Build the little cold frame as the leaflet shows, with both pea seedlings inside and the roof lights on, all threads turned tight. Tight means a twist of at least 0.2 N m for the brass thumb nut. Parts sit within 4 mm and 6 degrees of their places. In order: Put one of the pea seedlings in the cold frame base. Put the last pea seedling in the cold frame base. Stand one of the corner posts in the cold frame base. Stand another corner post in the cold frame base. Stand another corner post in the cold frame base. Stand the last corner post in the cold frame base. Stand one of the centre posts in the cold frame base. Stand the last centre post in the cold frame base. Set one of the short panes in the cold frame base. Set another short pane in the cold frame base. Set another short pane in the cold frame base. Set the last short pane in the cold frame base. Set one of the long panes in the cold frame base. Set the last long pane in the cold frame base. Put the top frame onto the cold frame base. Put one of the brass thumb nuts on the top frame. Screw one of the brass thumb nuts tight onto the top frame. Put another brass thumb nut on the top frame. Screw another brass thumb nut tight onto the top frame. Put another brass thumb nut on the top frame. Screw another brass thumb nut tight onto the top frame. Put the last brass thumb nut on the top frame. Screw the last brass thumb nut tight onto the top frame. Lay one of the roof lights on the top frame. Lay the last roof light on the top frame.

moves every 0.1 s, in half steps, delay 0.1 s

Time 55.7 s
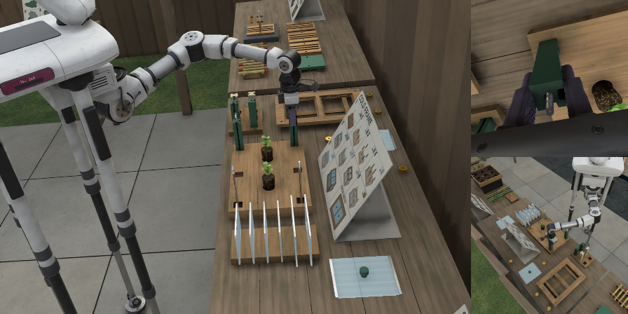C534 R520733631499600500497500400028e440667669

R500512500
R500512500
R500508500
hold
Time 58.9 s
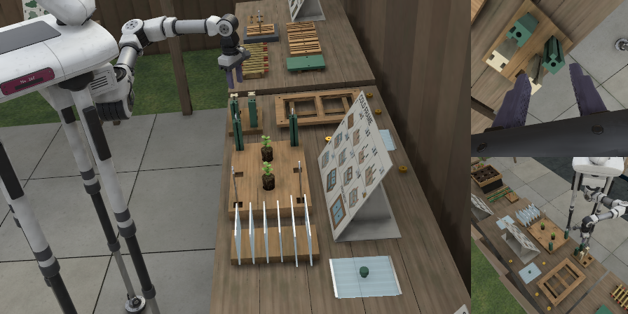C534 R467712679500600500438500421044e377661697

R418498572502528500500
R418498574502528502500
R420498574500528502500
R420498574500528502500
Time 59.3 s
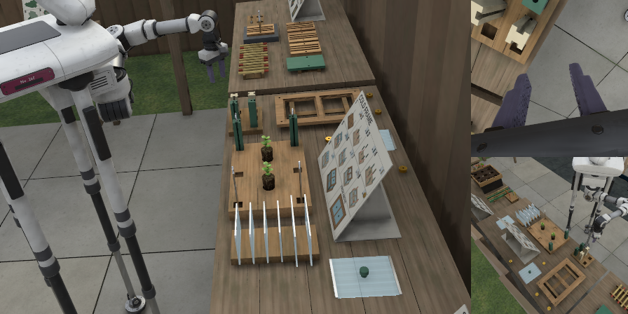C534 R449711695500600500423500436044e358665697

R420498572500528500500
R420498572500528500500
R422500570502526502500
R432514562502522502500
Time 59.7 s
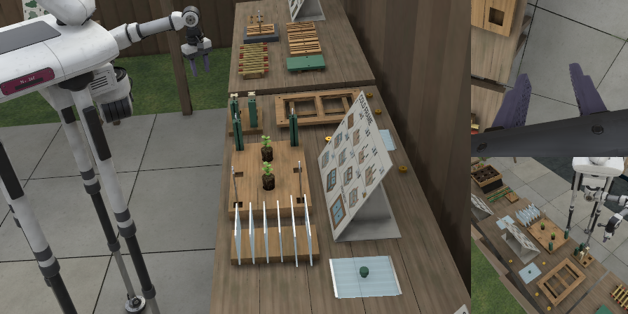C534 R430711712501600500410501455044e343669694

R445530549500518502500
R467540531500512500500
R484542514500506500500
R496530504
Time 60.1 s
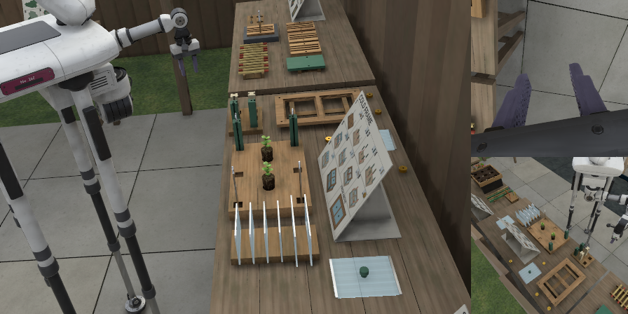C534 R422717719501600500407500464044e337674692

R500516502
hold
hold
hold
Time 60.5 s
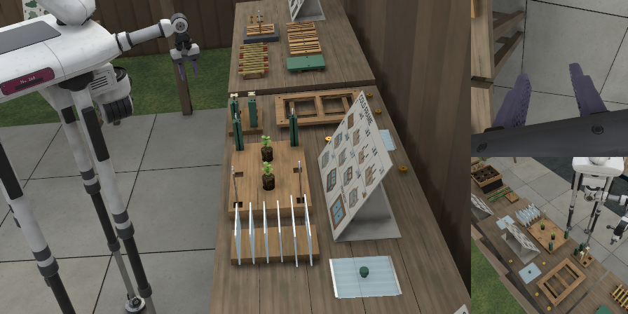C534 R422721720500600500407500464044e337675692

B500500496
B500501485
B500503469
B500505453
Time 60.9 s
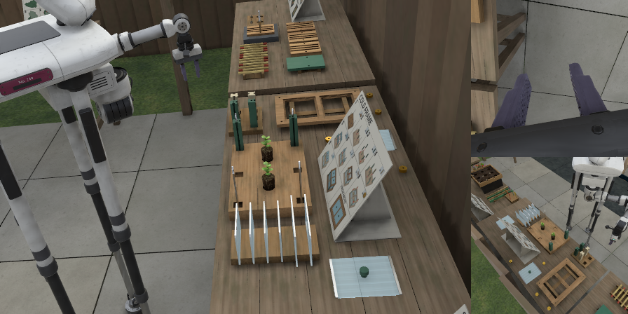C534 R428721716500600500405500468044e342675692

B501506442
B501506435
B501507433
B500506435
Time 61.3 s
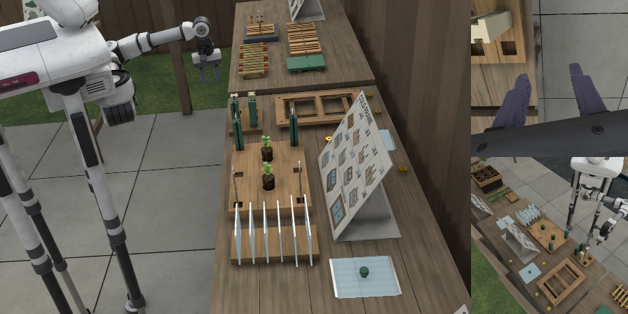C534 R451721697500600500401500487044e362675689

R498500501 B500506442
B500504453
B501503467
B500502484
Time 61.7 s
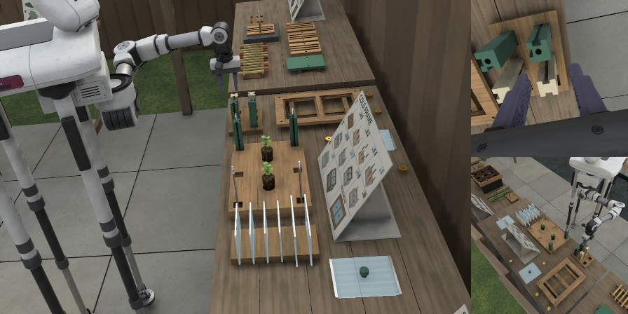C534 R467721678500600500400500502044e377675684

hold
hold
hold
hold
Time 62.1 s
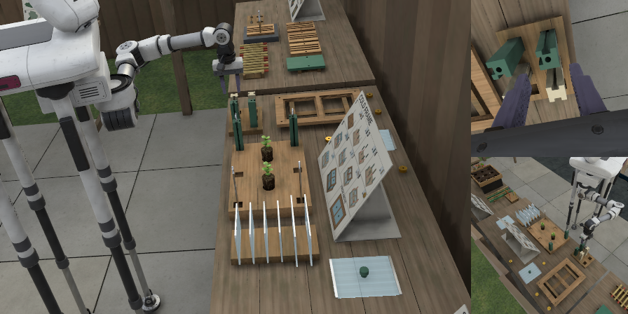C534 R466721678500600500400500502044e377675684

hold
hold
E504500
E523500
E554501
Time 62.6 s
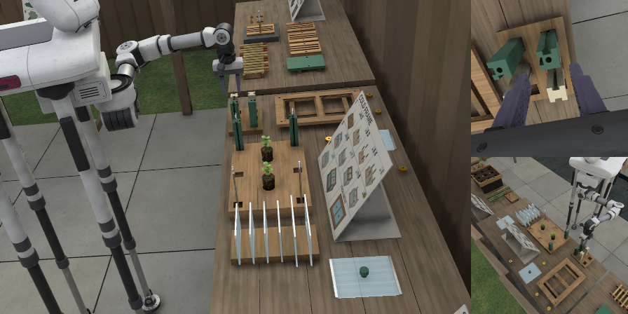C534 R467721678500600500400500502044e377675684

E587501
E609501
E613501
E598501
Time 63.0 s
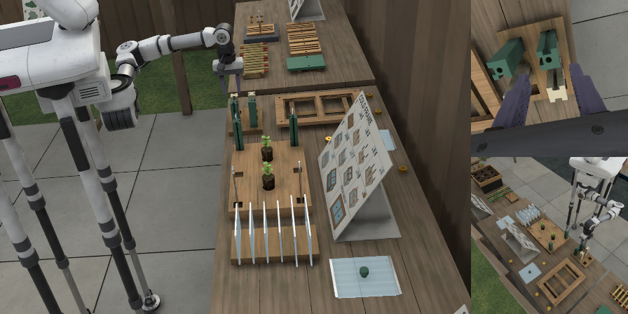C534 R466721678500600500400500502044e377675684

E566501
hold
hold
hold
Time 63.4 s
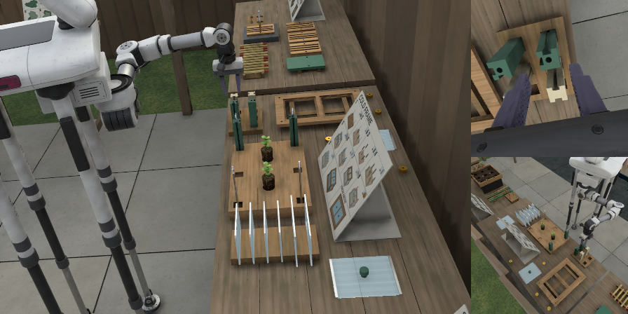C534 R466721678500600500400500502044e377675684

hold
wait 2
R500492500
R500482500
R500468500
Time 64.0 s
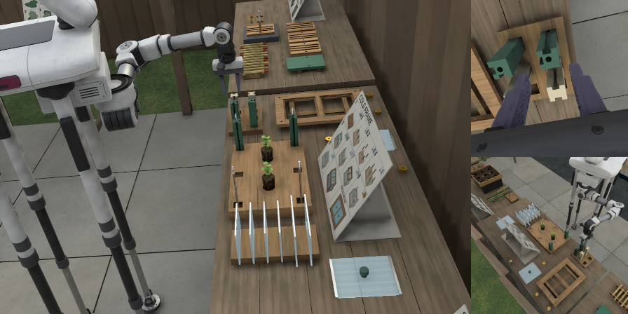C534 R466719678500600500400500502044e378674684

R500456500
R502456499e506460493
R504468499e502450490
R504496499e501472494
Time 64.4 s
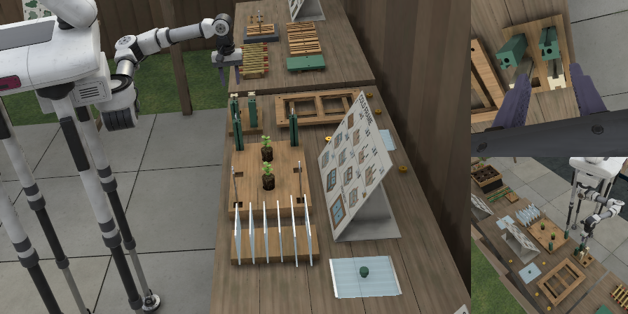C534 R467711678500600500400500502044e378666683

R502526499
R502550499
R502560499
R502556500
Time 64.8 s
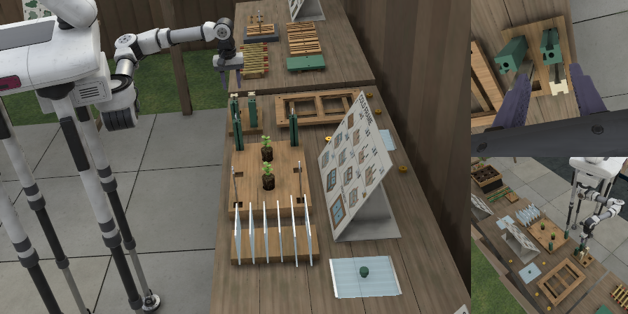C534 R468721678500600500400500502044e378669683

R502546500
R500528500
R500514500
R500504500
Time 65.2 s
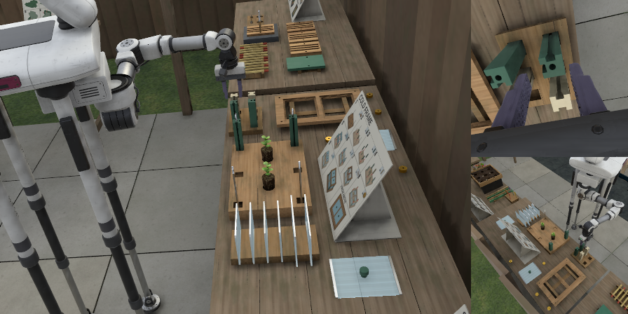C534 R468726678500600500400500502044e378673684

hold
hold
hold
R500506500
R498514501
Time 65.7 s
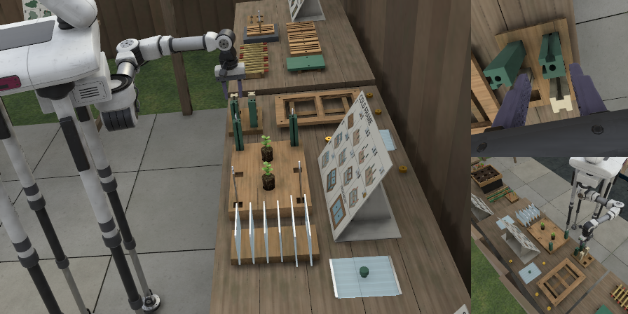C534 R468727678500600500400500502044e378673684

R496528501500502502500
R496538501
R498542500500500502500
R498540500
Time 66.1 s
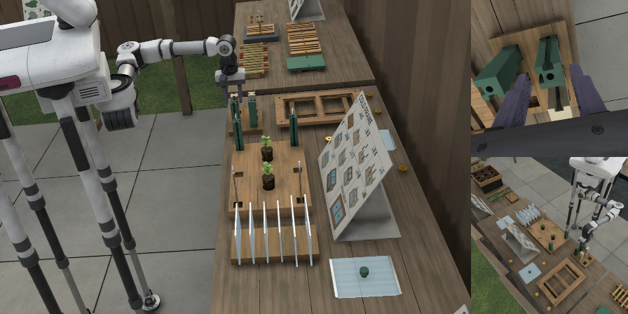C534 R467734678499600499400499502044e378676684

R500532498
R500524500
R500516500
R500508500
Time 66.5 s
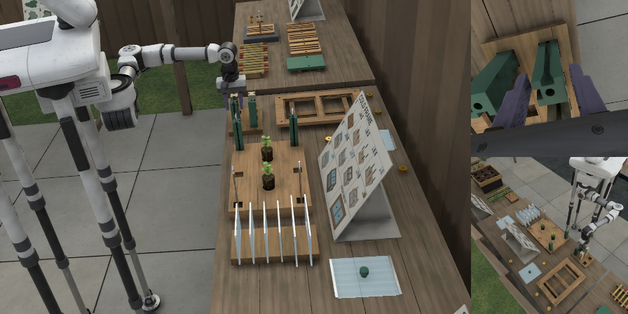C534 R467740678499600499400499502044e378679685

R500502500
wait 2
R500500500500500500460
R500500500500500500460
R500500500500500500460
hold
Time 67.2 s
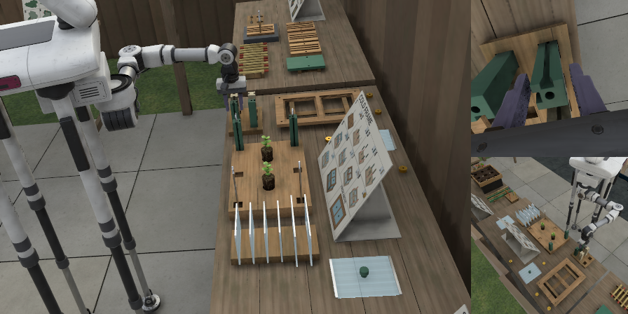C534 R467740678499600499400499502037e378679685

R500500500500500500463
hold
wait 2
R500490500
R500478500
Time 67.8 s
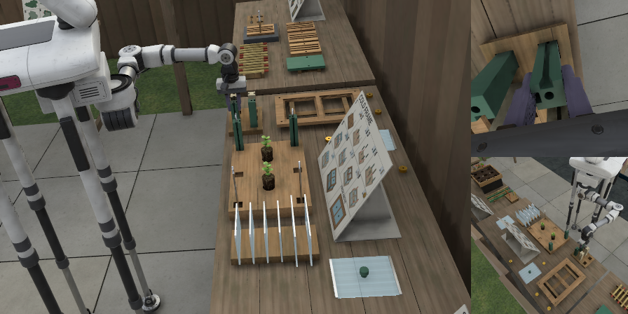C534 R467739678499600500400499502028e378679685

R499454498
R496434491500498500500
R490422473500490500500
R486424451500482500500
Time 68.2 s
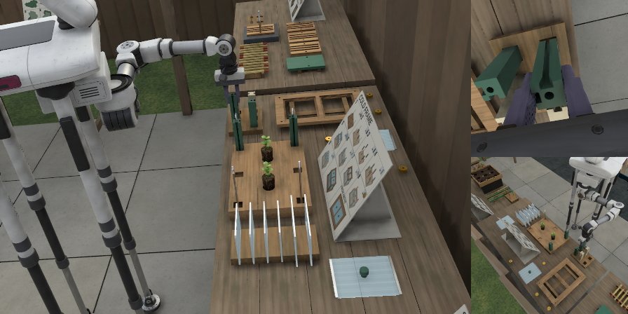C534 R466727675499600500400499499028e377672684

R480440427500474500500
R474458407498468500500
R474466398498464501500
R477466397498462501500
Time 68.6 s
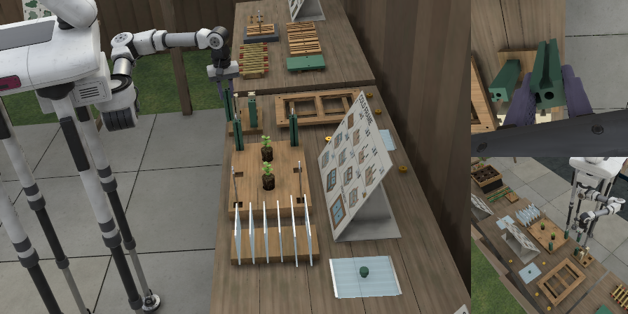C534 R461716657500600500403499477028e375664682

R480466394500462500500
R482468392500462500500
R487468391498462500500
R491466390498462500500e550478492
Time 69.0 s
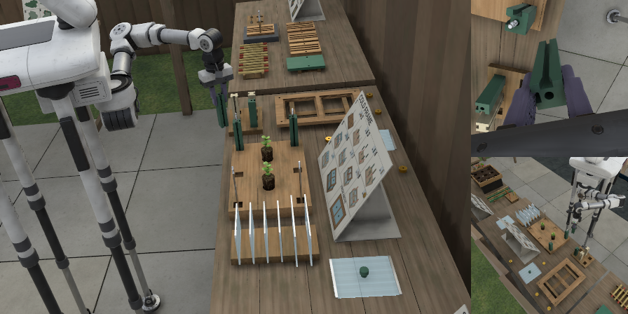C534 R457708635500600500413500451028e379653679

R495466391498462500500e571498497
R499466392498462500500e579492491
R503466393498462501500e585480483
R505466392498462500500e599490478
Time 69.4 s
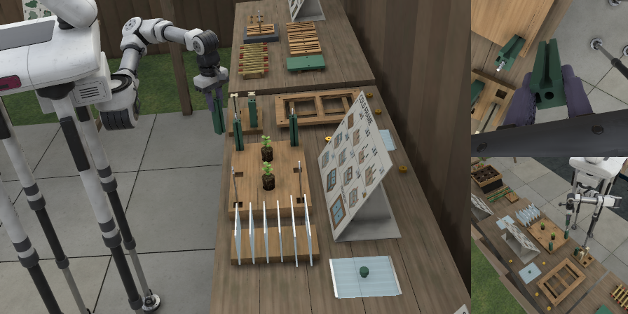C534 R457700609500600500433500426028e395650677

R509464393498462500500e607490470
R513466394498462500500e608486457
R517466395498462500500e607482447
R519464393498462500500e613494438
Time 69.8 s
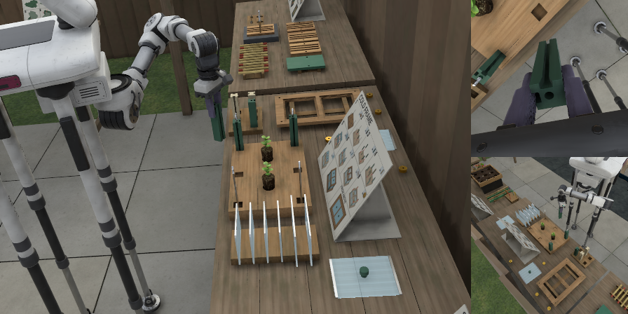C534 R459693589500600500453500412028e418647668

R523464394500462500500e607490428
R524466397500462500500e599490420
R525468401498464500500e587494419
R528472406498466500500e575492418
